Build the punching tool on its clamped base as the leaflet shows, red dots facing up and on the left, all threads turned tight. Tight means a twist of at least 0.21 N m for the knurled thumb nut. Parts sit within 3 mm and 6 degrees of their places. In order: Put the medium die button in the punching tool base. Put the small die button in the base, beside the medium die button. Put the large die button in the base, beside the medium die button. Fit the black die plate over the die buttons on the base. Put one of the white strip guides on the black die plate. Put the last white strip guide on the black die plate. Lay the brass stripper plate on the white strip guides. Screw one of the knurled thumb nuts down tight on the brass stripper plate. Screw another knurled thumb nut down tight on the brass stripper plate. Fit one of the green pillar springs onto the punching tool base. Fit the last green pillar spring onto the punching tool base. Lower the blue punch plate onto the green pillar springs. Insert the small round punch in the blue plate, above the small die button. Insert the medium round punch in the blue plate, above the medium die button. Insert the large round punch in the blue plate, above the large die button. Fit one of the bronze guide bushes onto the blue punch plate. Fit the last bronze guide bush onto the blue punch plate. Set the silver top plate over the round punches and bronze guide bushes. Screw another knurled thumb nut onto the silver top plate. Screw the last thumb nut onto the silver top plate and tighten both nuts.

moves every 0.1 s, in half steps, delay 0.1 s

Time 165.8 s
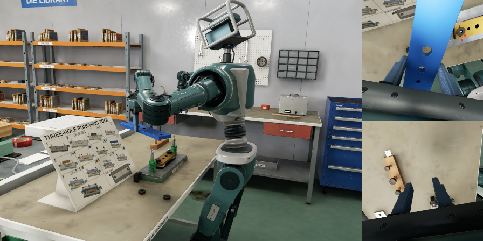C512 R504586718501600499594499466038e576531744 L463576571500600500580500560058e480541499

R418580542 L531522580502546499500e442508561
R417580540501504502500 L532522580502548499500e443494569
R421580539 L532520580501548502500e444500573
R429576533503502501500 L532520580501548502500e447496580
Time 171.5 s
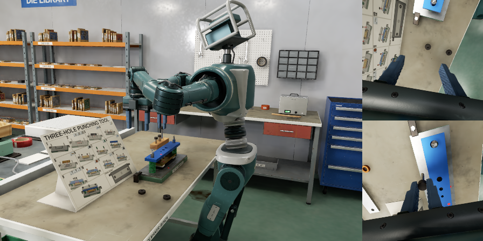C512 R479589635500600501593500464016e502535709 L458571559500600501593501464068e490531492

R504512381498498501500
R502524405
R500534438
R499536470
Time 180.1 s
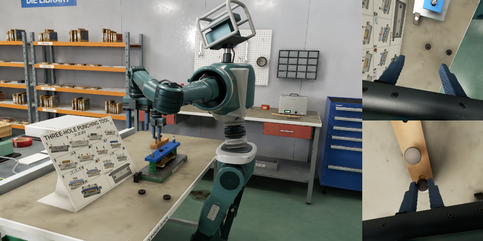C512 R467622705500600499592500462020e532545735 L458572559500600501593501464068e490531492

R500434500
R500420494
R502424482
R507436457
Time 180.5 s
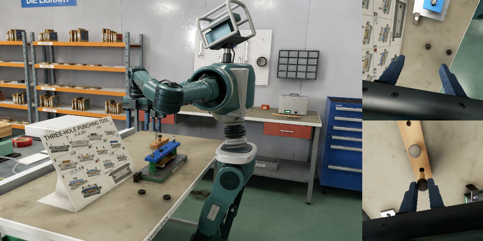C512 R467608704500600499592500462020e534540736 L458572559500600501593501464068e490531492

R513448422e480476493
R517458393e461480481
R519470381e451488474
R521478374500498500500e444494466
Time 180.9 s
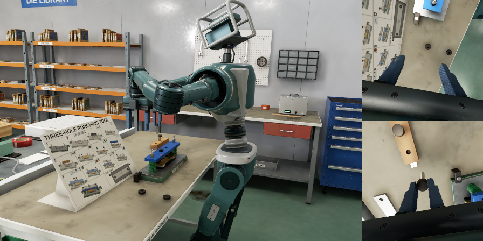C512 R470598687500600500592500462020e530535735 L458572559500600501593501464068e490531492

R521482374
R520484373
R521484370
R522482372
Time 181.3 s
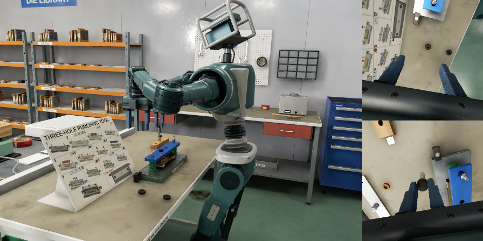C512 R475594661500600500593500463020e517534726 L458572559500600501593501464068e490531492

R522482372498498501500
R522486372
R521494376
R519504388499498498500
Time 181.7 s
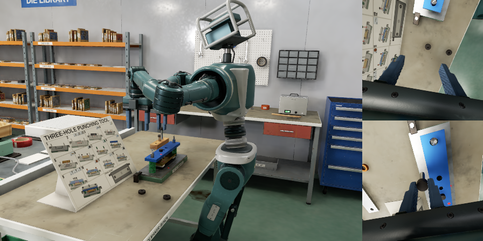C512 R479591634500600500593500463020e502534709 L458572559500600501593501464068e490531492

R515518409
R511528440
R506532470
R501524491
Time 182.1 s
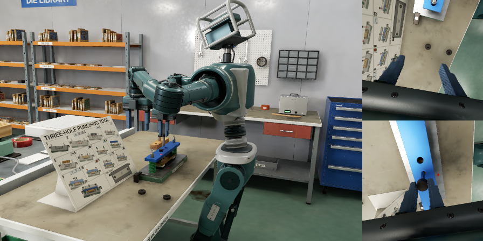C512 R482595617501600500593499464020e494537692 L458572559500600501593501464068e490531492

hold
hold
hold
R500500500498500501500
R498500501
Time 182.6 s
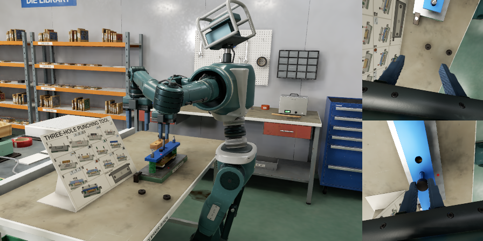C512 R482597617501600499593499464020e494538691 L458572559500600501593501464068e490531492

R498502501
R500506500
R500510500
R500510500
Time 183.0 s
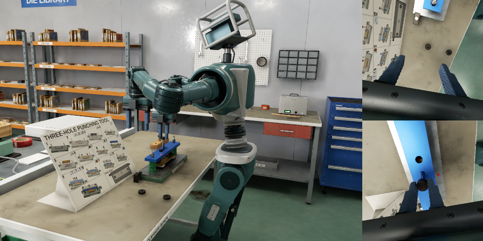C512 R482598617500600499593499464020e494539691 L458572559500600501593501464068e490531492

R500508500
hold
R500500500
hold
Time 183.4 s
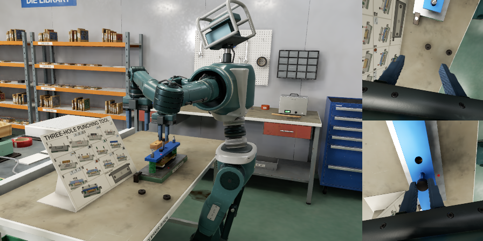C512 R482600617500600499593499464020e494540691 L458572559500600501593501464068e490531492

R500502500
R500516500
R500532500
R500542500
R500542500
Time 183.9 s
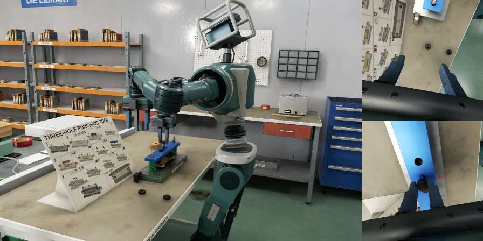C512 R482604617500600499593499464020e494541691 L458572559500600501593501464068e490531492

R500536500
R501526502
R501514502
hold
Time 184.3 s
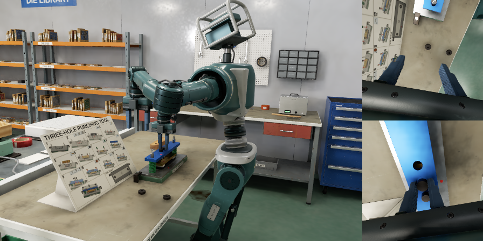C512 R482611617500600498593499464020e495545690 L458572559500600501593501464068e490531492

hold
R501502502500500500525
hold
hold
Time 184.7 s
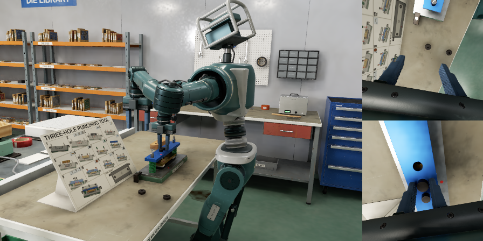C512 R482611617500600498593499464030e495546691 L458572559500600501593501464068e490531492

R499500498
hold
hold
R500488504
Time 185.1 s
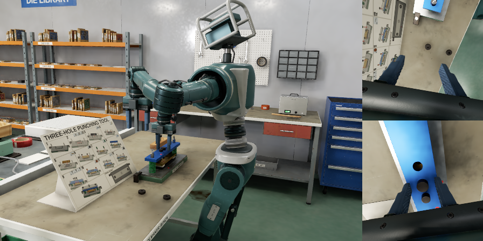C512 R482611617500600498593499464045e495546691 L458572559500600501593501464068e490531492

R500466511
R496456536
R493460571
R489472607
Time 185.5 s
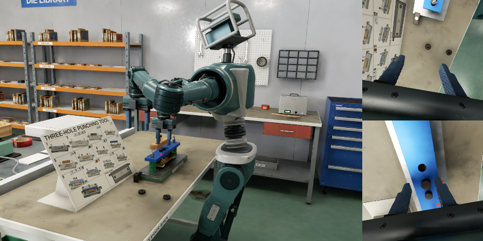C512 R482605622500600498593499464045e496543694 L458572559500600501593501464068e490531492

R487486629
R485498636500502500500
R487506640502502499500e575484596
R487510640e580486585
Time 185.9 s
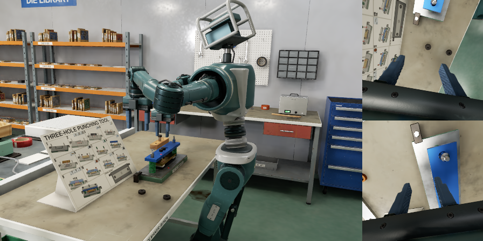C512 R479602648500600498593500463045e507539715 L458572559500600501593501464068e490531492

R487510640e582486576
R487510640502502499500
R487508640
R486510638
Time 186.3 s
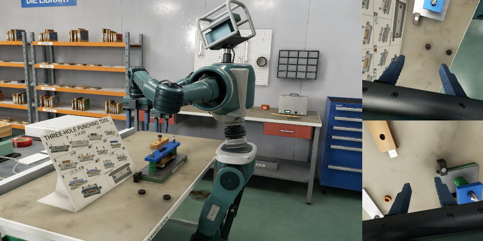C512 R476604678500600499593499463045e524536731 L458572559500600501593501464068e490531492

R486512638
R488518637
R488526626503502501500
R492538602
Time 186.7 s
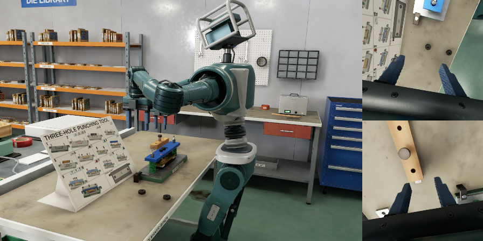C512 R473608706500600499593499462045e538536738 L458572559500600501593501464068e490531492

R494546564
R497540531
R497520510
R500504500500500500500
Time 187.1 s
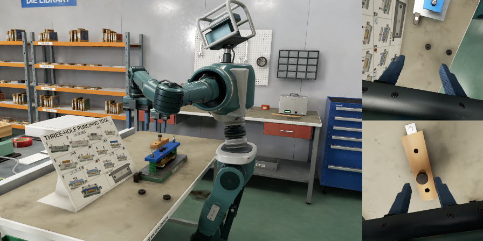C512 R472616718500600499592500462045e541539739 L458572559500600501593501464068e490531492

hold
R500500500
R498510501
R500524500
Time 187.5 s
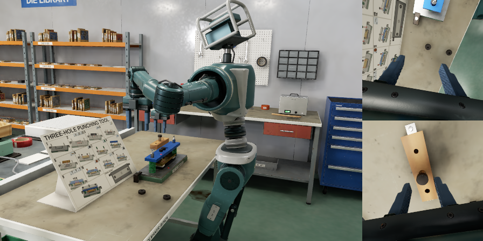C512 R472616718500600499592500462045e541539739 L458572559500600501593501464068e490531492

R500532500
R500530500
R499520498
R499510498
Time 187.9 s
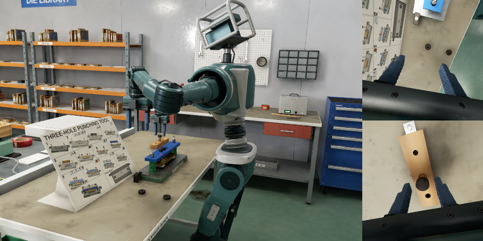C512 R472622718500600499592500462045e540542739 L458572559500600501593501464068e490531492

R500502500
hold
hold
R500500500500500500460
R500500500500500500460
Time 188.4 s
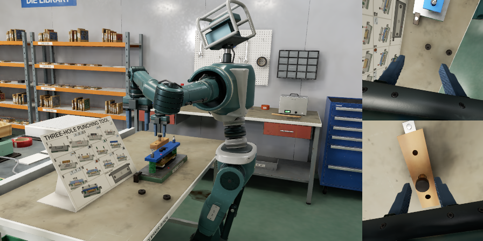C512 R472622718500600499592500462045e540542738 L458572559500600501593501464068e490531492

R500500500500500500460
hold
hold
hold
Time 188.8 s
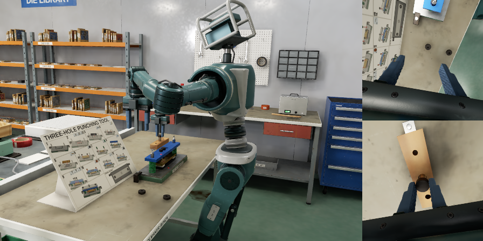C512 R472622718500600499592500462024e540542738 L458572559500600501593501464068e490531492

R500494500
R500480500e499482503
R500456500e507474506
R500430500
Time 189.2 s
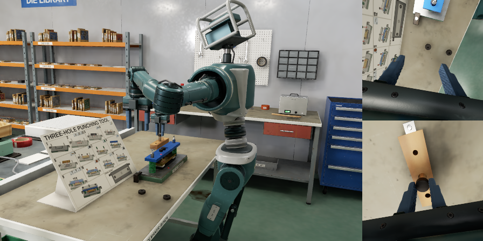C512 R472620718500600499592500462024e540541739 L458572559500600501593501464068e490531492

R499418492
R502424478
R507436450
R512448414
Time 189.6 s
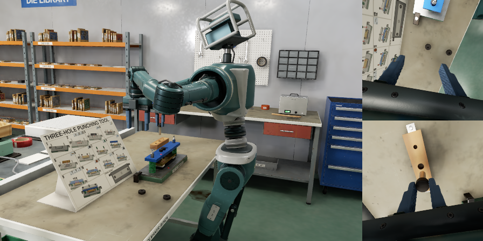C512 R472604715500600500592500462024e542535740 L458572559500600501593501464068e490531492

R514460385
R516472374500498500500
R517478370e443490475
R519482369e437488468
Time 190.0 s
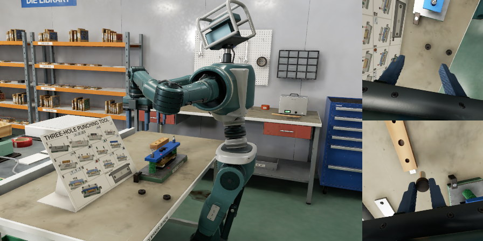C512 R476597692499600500593500462024e536532738 L458572559500600501593501464068e490531492

R520484368
R519484369
R519484369497498499500
R519482369
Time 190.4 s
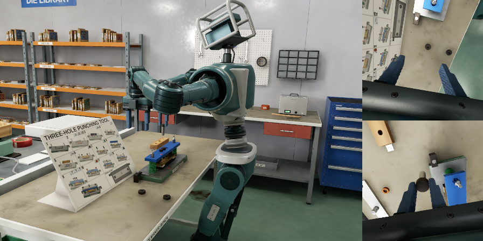C512 R480593664500600500593500463024e521531729 L458572559500600501593501464068e490531492

R519486369500498500500
R519492369
R516502380e433498408
R514516403
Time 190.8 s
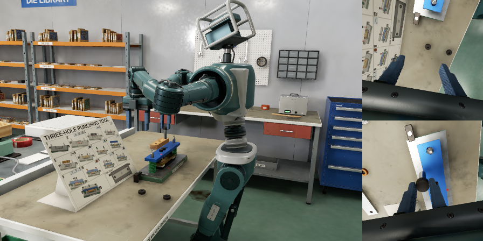C512 R484591637500600500593500464024e504531712 L458572559500600501593501464068e490531492

R509528434
R505532468498498501500
R501526491
hold
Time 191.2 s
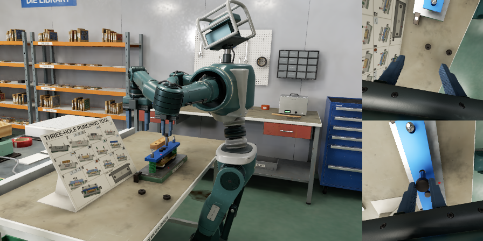C512 R486596625500600500593500464024e497533699 L458572559500600501593501464068e490531492

R500502500
R500500500
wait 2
R499498503497500499500
R499500503
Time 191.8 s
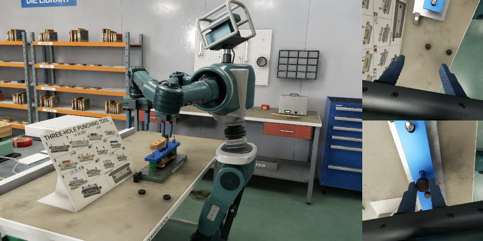C512 R486597625500600500594500465024e497534699 L458572559500600501593501464068e490531492

R498504501
R500510500
R500512500
R500508500
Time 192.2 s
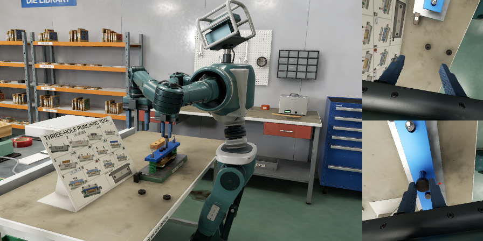C512 R485598625500600498594499465024e497535700 L458572559500600501593501464068e490531492

R500504500
hold
hold
hold
